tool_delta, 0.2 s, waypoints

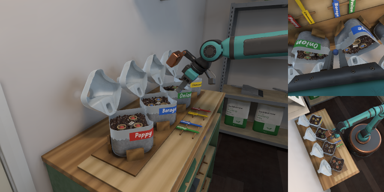R 164 267 777, -49 82 31, -53 0 -85, 17. Camera 436, -1 36 93, 100 2 0

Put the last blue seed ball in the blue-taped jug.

R486560529500500501498
